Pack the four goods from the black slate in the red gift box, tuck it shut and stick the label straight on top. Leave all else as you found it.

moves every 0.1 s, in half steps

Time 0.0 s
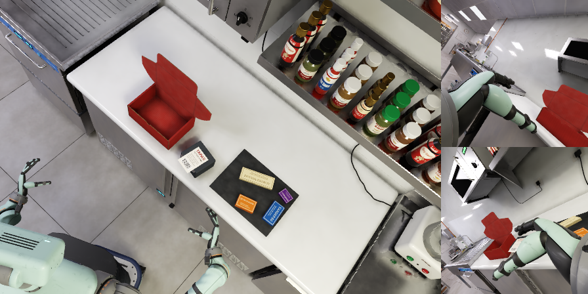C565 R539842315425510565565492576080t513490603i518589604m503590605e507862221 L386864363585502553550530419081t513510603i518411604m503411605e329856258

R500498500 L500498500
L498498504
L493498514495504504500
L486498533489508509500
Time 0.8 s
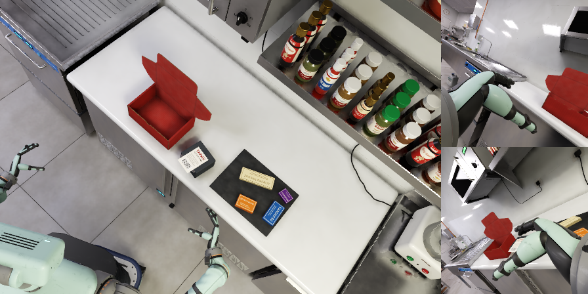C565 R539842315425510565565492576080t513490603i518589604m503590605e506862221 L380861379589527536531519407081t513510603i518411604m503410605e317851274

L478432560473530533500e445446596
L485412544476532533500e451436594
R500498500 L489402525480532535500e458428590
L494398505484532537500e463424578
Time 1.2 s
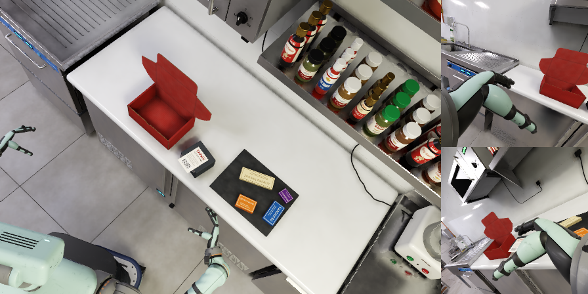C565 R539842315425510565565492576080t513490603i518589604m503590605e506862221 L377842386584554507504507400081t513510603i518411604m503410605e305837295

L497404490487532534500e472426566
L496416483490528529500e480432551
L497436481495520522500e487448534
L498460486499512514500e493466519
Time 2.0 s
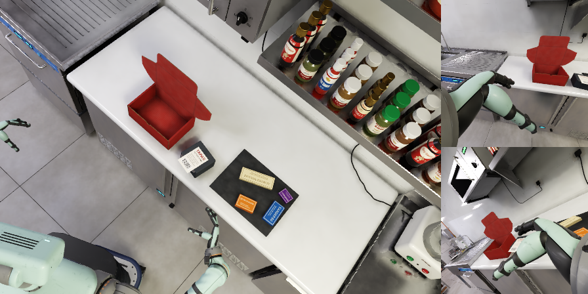C565 R539842315425510565565492576080t513490603i518589604m503590605e506863221 L375826382570571488483500401081t513510603i518411604m503410605e300821308

hold
B504499499
B513497498
L504498505 B524494496
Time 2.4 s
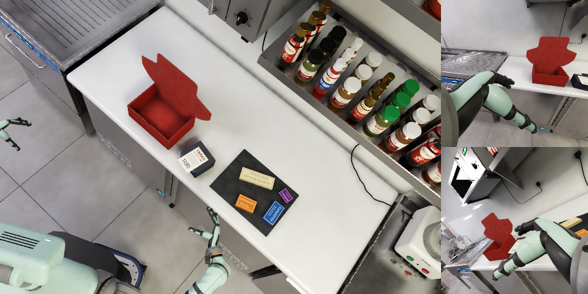C565 R541841316425510566565491575080t513490603i518589604m503590605e508863223 L377825384570570488483501402081t513510603i518411604m503410605e302821310

B534490494
B544488492
B552486491
B557484490
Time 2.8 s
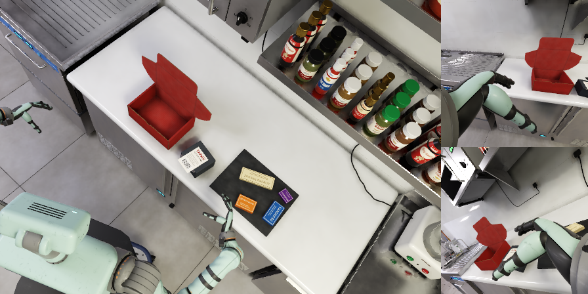C565 R555842332427510568567492574080t513490603i518589604m503590605e518863237 L394826404570571486480500402081t513510603i518411604m503410605e314821329

B559484489
B561484489
B560484489
B556484490
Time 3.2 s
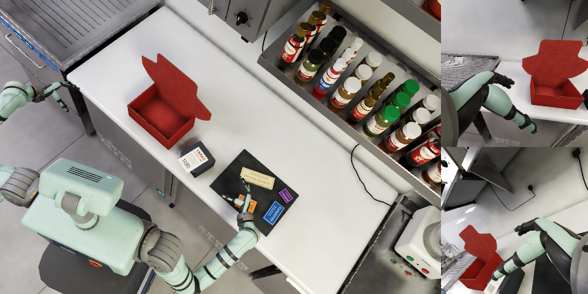C565 R574842351429510570570492571080t513490603i518589604m503590605e533863256 L414826428569571484477500403081t513510603i518411604m503410605e333821355

B551486491
B544488492
B534491494
B522494496
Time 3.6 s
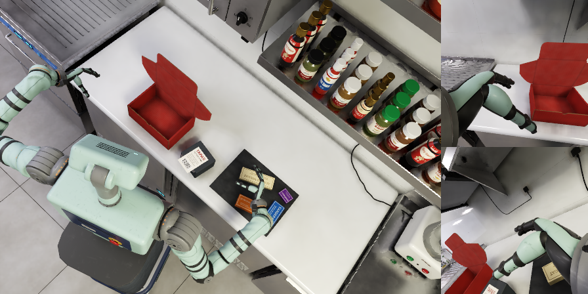C565 R587843363431510571571493570080t513490603i518589604m503590605e544863270 L430826444568571482475500403081t513510603i518411604m503410605e346821373

B511497498
hold
L494496492
hold
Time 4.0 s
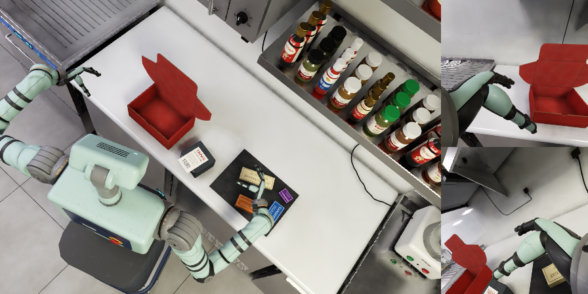C565 R587842362431510572571492570080t513490603i518589604m503590605e546863272 L429826443569570482475500403081t513510603i518411604m503410605e348821376

hold
hold
hold
hold
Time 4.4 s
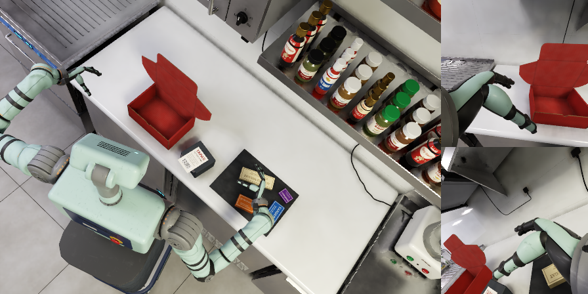C565 R587842363431510572571492570080t513490603i518589604m503590605e546863272 L430826444569571482475500403081t513510603i518411604m503410605e349821376

hold
hold
hold
R503500503499498498500
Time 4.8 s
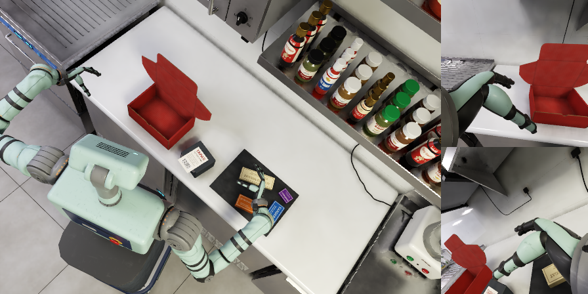C565 R587842363431510572571492570080t513490603i518589604m503590605e546863272 L430826444569571482475500403081t513510603i518411604m503410605e348821376

R504508517493494488500
R511520538483488473500e559478508
R522532552472480461500e591458509
R538542552462476446500e610438520
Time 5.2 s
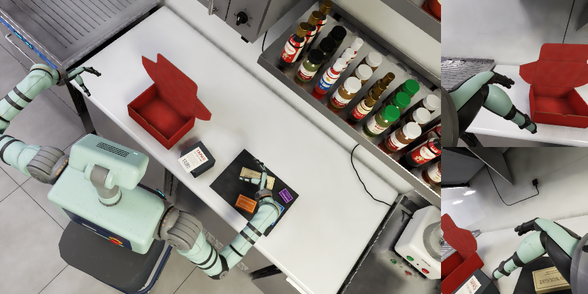C565 R591849372428537559560489580080t513490603i518589604m503590605e559858274 L430826444569571482475500403081t513510603i518411604m503410605e348821376

R557544541456478435500e613422523
R576538522453480432500e606410521
R589526504457484437500e589408519
R583512490465490449500e564420511
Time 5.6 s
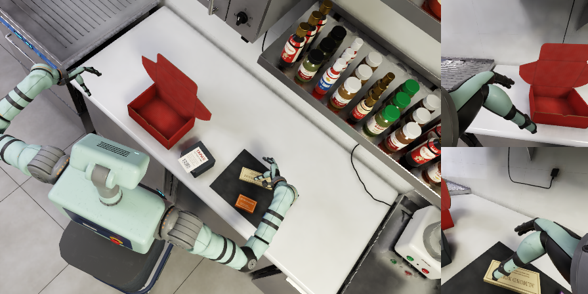C565 R608859375451582530542492590080t513490603i518589604m503590605e581840279 L430826444569571482475500403081t513510603i518411604m503410605e348821376

R558500485476496465500e539446506
R528496490489500483500e517474501
R506496495496500493500
hold
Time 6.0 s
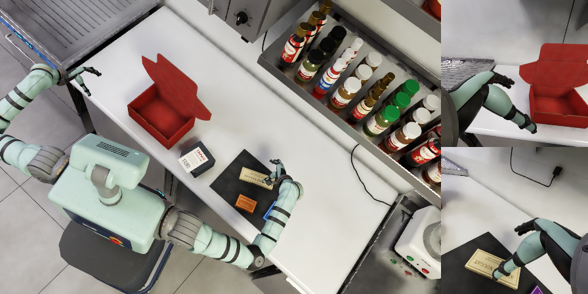C565 R614859373460589522540495591080t513490603i518589604m503590605e586832280 L430826444569571482475500403081t513510603i518411604m503410605e348821376

R499496498
Rt500501500i500499500m500499500
R498512501500498500500t500505501i500495501m500495500
R497534503500496500500t500504501i500495501
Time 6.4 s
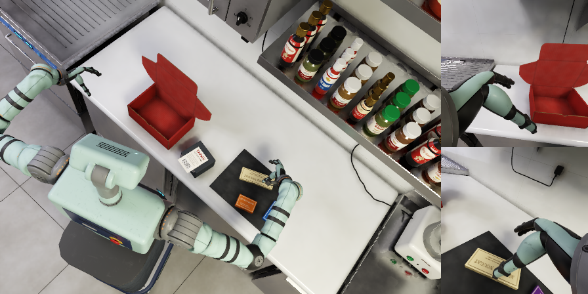C565 R614861374460589522539495592080t513492604i518586605m503587605e586833280 L430826444569571482475500403081t513510603i518411604m503410605e348821376

R497552503501494502500t500505501i500496501m500495500
R498566504501492502500t500507501i500496501m500499500
R500572506500492500500t500501500i500499500m500499500
R497570505499492498500t500504501i500497500m500498500
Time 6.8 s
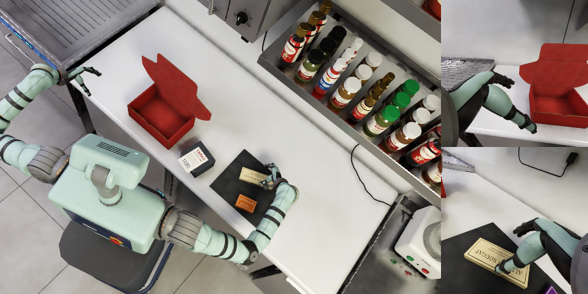C565 R614877375458589520533495594073t513497605i518582606m504584605e583839285 L430826444569571482475500403081t513510603i518411604m503410605e348821376

R495562504499494498500t500498500i500501500
R497554503500496500500t500499500i500501500m500499500
R496546501
R496536501
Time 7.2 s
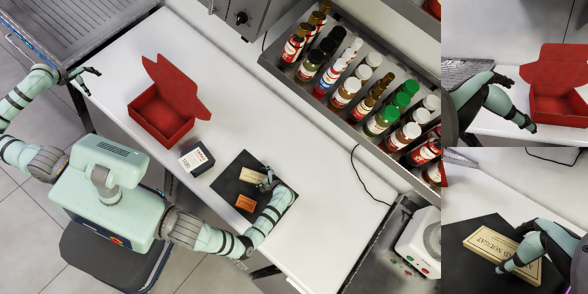C565 R613889376457589518531495595074t513496605i518583606m504583605e580844290 L430826444569571482475500403081t513510603i518411604m503410605e348821376

R497526500
R497520500
R497512497
hold
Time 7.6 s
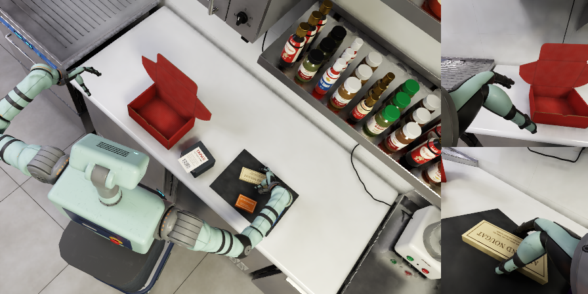C565 R613893376458589519531495595074t513496605i518583606m504583605e578846292 L430826444569571482475500403081t513510603i518411604m503410605e348821376

R499500498500498500500
hold
R499500498
Rm499498501
R499498498t499506500i500495500m500493501
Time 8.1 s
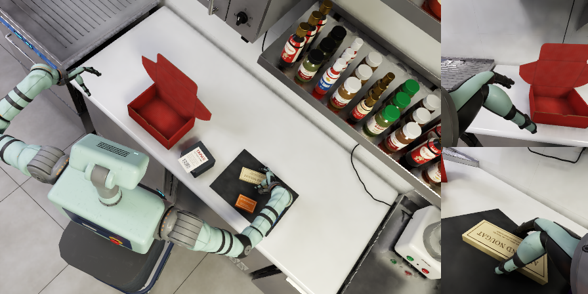C565 R613893376458589519530494595074t513496605i518582606m504583605e578846292 L430826444569571482475500403081t513510603i518411604m503410605e349821376

R499494498t499511500i500489500m500487501
R499492498m500488500
Rt500509499i500491499m500489499
Rt500498500i500496500m500500499
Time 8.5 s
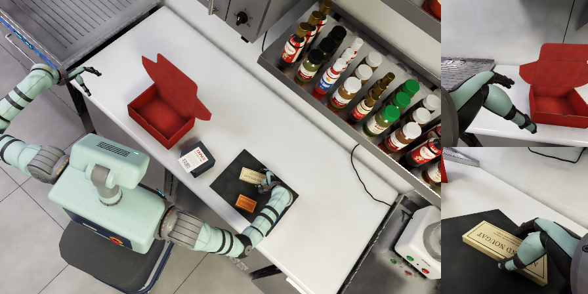C565 R613893376458589518530495595055t513504604i518572605m504571605e578846292 L430826444569571482475500403081t513510603i518411604m503410605e348821376

Rt500505500i500499500m500499499
R496482498t501513500i500496500m500497499
R493466501t501518499i500493500m500495499
R490448503
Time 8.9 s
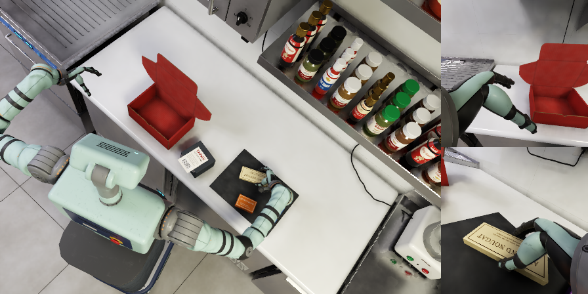C565 R612888376458589518530495595053t513506605i518572606m504572605e579845290 L430826444569571482475500403081t513510603i518411604m503410605e348821376

R485430504t501517498i500490499m500492499
R474420509500502500500i500489499m500491499e512482480
R460416518
R442428528500504500500t501517499
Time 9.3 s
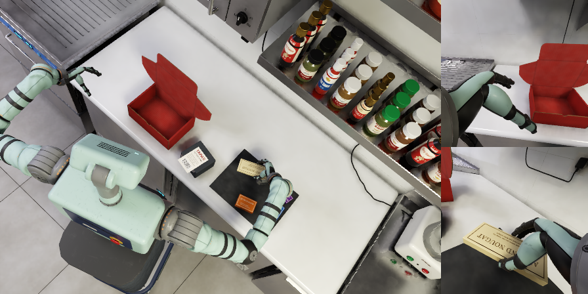C565 R605871380459589518532495595053t512506604i518571605m504571605e582840286 L430826444569571482475500403081t513510603i518411604m503410605e348821376

R425446535501506502500
R413462539501508502500
R410476542501508502500
R408484543501508502500e486524527
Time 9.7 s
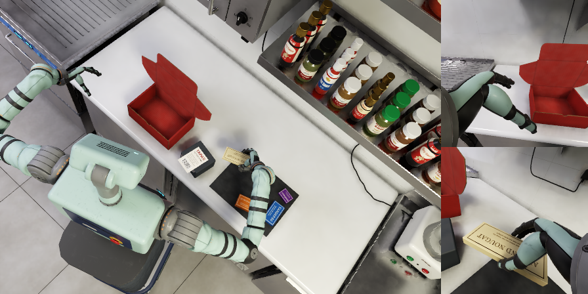C565 R586865389460589521538495593053t512505605i518571605m504571605e582840286 L430826444569571482475500403081t513510603i518411604m503410605e348821376

R408484543501510502500e483530535
R410484542500510500500e482526541
R408484543500508500500
R408484543503508500500
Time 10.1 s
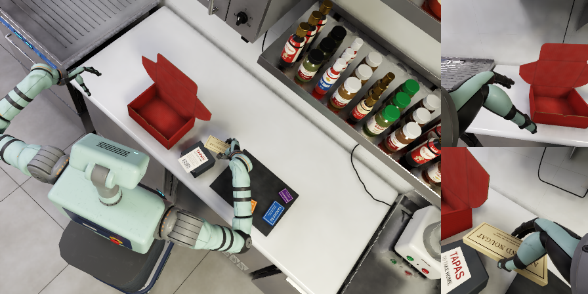C565 R565862400462589524544495590053t512505605i518571605m504571605e578846296 L430826444568571482475500403081t513510603i518411604m503410605e348821376

R410484542503508500500
R410484542501508502500
R408484543501510502500
R411486543500510500500
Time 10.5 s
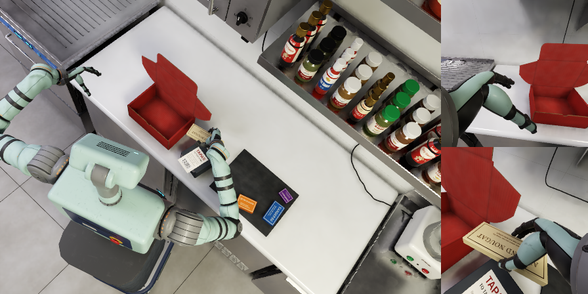C565 R545860410463589527551495586053t512505605i518571605m504571605e571852310 L430826444569571482475500403081t513510603i518411604m503410605e348821376

R411488546500508500500
R413492549500508500500
R416498552501510502500
R420502557501510502500
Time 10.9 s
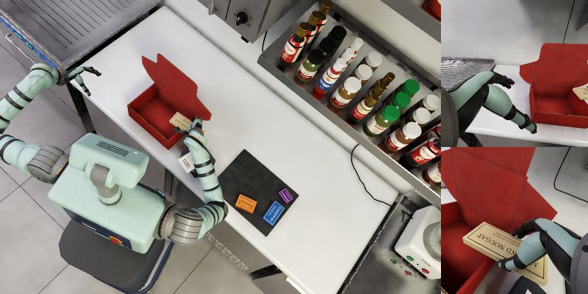C565 R526859422465589530557495582053t512505605i518571605m504571605e558855327 L430826444569571482475500403081t513510603i518411604m503410605e348821376

R421504561500508500500
R424508561500508500500e454480570
R429510562503508500500e481460571
R439510559503508500500e491450570
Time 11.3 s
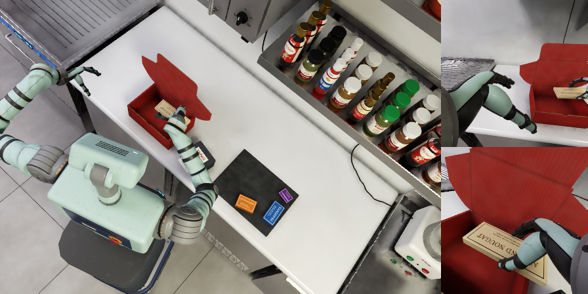C565 R509862437467589532562495578053t512505605i518571605m504571605e548851343 L430826444569571482475500403081t513510603i518411604m503410605e348821376

R449508551501508502500e483454561
R460506539e473470543
R472504526500504500500e472482529
R485502513
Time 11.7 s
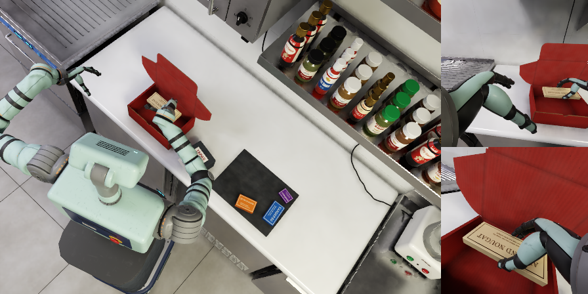C565 R500864445469589533565495576053t512505605i518571605m504571605e542844353 L430826444569571482475500403081t513510603i518411604m503410605e348821376

hold
R503496497
hold
hold
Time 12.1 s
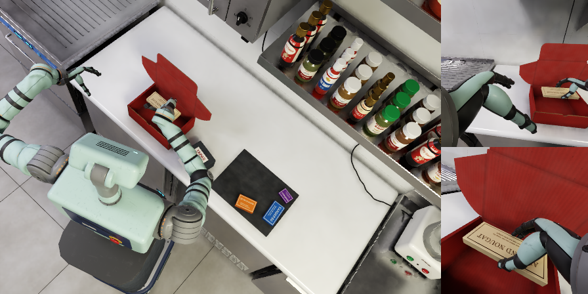C565 R500864446469589533565495576053t512505605i518571605m504571605e542843354 L430826444569571482475500403081t513510603i518411604m503410605e348821376

hold
hold
R502494496
hold
hold
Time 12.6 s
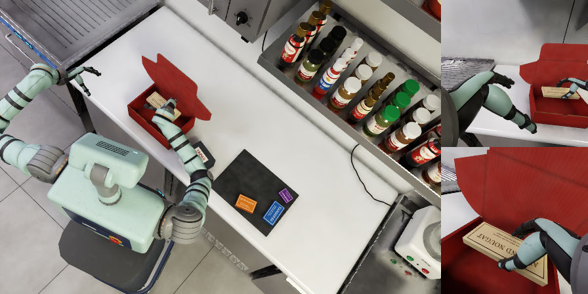C565 R500864446469589533565495576053t512505605i518571605m504571605e542843354 L430826444569570482475500403081t513510603i518411604m503410605e348821376

R504514507
R501532517
R499548517
R499558511
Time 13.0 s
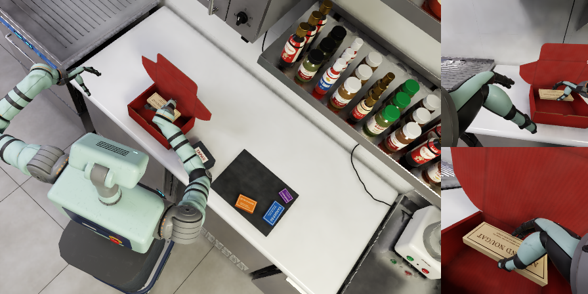C565 R500873449469589533565495575053t512505605i518571605m504571605e540843354 L430826444569571482475500403081t513510603i518411604m503410605e348821376

R498558504
R500556497
R502550496e496504498
R500542497e496500501
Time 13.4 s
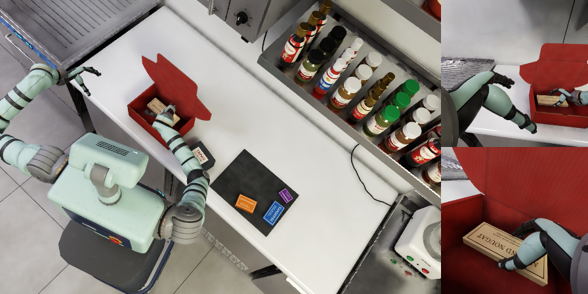C565 R500886450469589533565495576053t512505605i518571605m504571605e538845354 L430826444569571482475500403081t513510603i518411604m503410605e348821376

R500534497
R500528497
R500520497
R502512496
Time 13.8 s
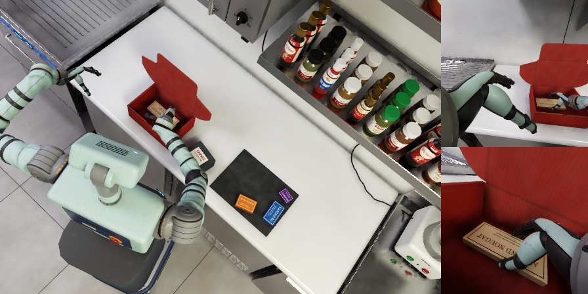C565 R500892450469589533565495576053t512505605i518571605m504571605e537845353 L430826444569570482475500403081t513510603i518411604m503410605e348821376

R502504496t502518499i499491500m500493499
hold
hold
hold
Rt500509500i500495500m500496500
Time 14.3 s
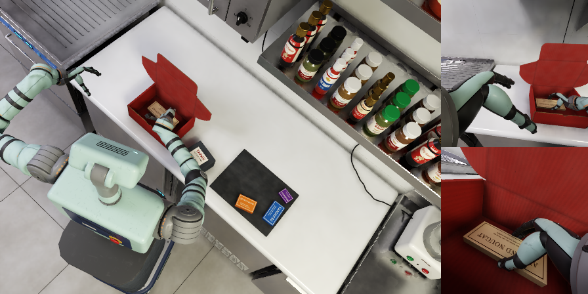C565 R500893450469589533565495575053t513506605i517571606m503571605e536846353 L430826444569570482475500403081t513510603i518411604m503410605e348821376

Rt499500500i501500500m501500500
Rt500499500i500501500m500501500
Rt500499500i500502500m500502500
Rt500498500i500502500m500502500
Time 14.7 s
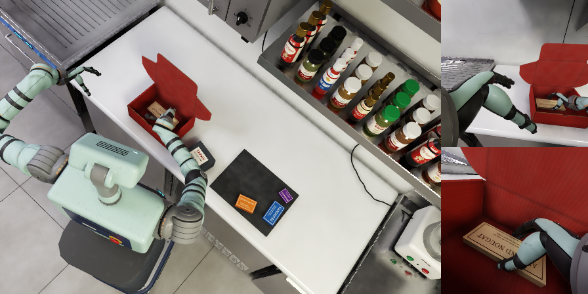C565 R500893450469589533565495576057t513503605i517573606m503573605e536846353 L430826444569570482475500403081t513510603i518411604m503410605e348821376

Rt500498500i500503500m500503500
Rt500494500i500507500m500507500
Rt500495500
Rt500497500m500505500
hold
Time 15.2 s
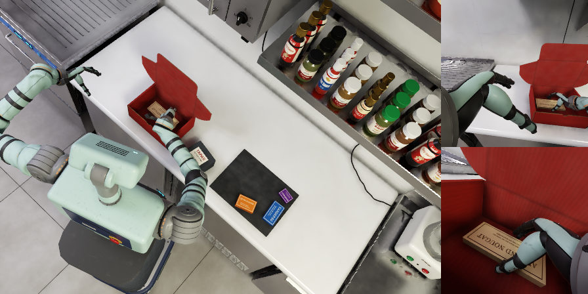C565 R500893450469589533565495575069t513498605i517580606m503580605e536846353 L430826444569570482475500403081t513510603i518411604m503410605e348821376

hold
hold
R500488497
R502470496
R505450493
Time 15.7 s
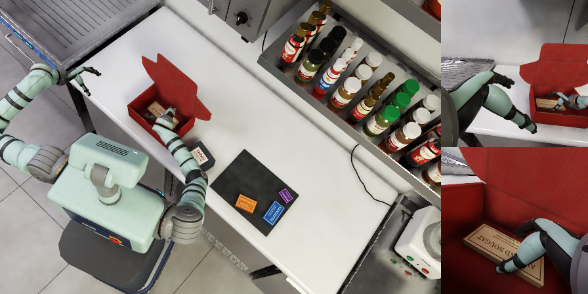C565 R500890450469589533565495576070t513498605i517580606m503581605e537846353 L430826444569570482475500403081t513510603i518411604m503410605e348821376

R505434488e520494499
R507420484e524494498
R510410478e522496498
R518408469500504500500e519500492
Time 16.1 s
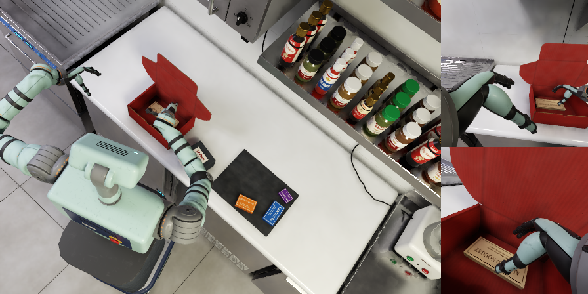C565 R502873447469589533565495576070t513498605i517580606m503581605e542845352 L430826444569570482475500403081t513510603i518411604m503410605e348821376

R531414459501510502500e525502489
R543432446503518500500e526510478
R555456435502524499500e519526463
R564476430502528499500
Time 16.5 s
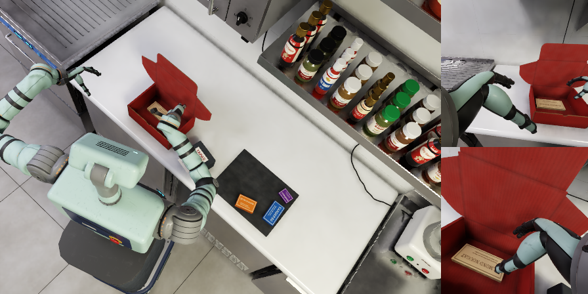C565 R511859436473588538574494567070t513498605i517580606m503581605e548848346 L430826444569570482475500403081t513510603i518411604m503410605e348821376

R569490427503532500500
R573496426503534500500e504540439
R573498426502534499500e504534439
R573502426503534497500e498534439
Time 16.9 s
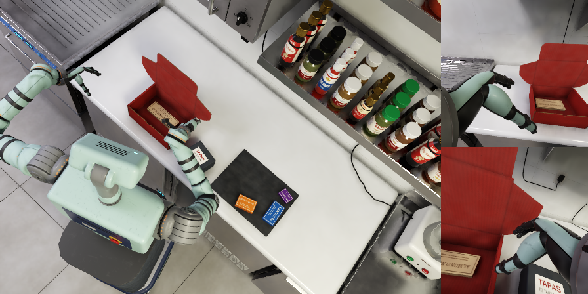C565 R527857420483587546588493547070t513498605i517580606m503581605e549857333 L430826444569570482475500403081t513510603i518411604m503410605e348821376

R572504427503534497500e497532437
R572506427503534500500e497528437
R573506426503534500500e497522437
R573508426502534499500e497518437
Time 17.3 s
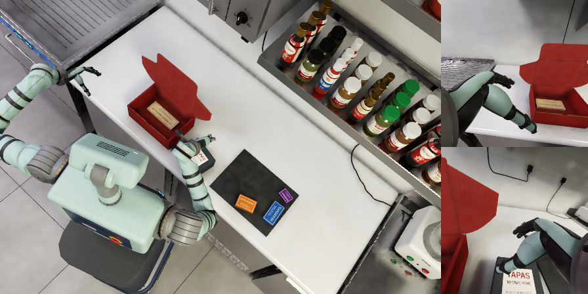C565 R543858404495586551597492523070t513498605i517580606m503581605e549863318 L430826444569570482475500403081t513510603i518411604m503410605e348821376

R573508428502532499500e498514439
R574508430502532499500e500512440
R576510431503534497500e501510442
R575512434504534499500e502506443
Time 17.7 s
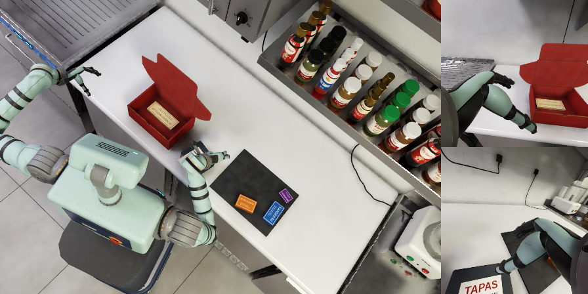C565 R559860389508584553600491499070t513498605i517580606m503581605e550865305 L430826444569570482475500403081t513510603i518411604m503410605e348821376

R575514437503534500500e503502448
R578516437502534499500e504498452
R579516436502534499500
R578512434504534499500
